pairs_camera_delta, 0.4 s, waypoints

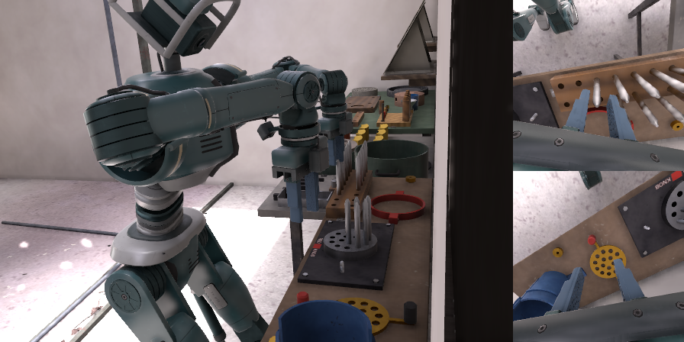R 84 67 894, 9 95 30, 58 -30 76, 44. L 217 -33 1398, 9 94 31, 65 -30 70, 26. Base. Camera 540, -8 -95 -30

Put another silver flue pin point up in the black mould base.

R: position x=+0 y=+0 z=+0 | L: position x=+1 y=+10 z=+3 rotation rx=+0.0 ry=+0.0 rz=+0.0 | base forward=+0 left=+0 turn_left=+0.0
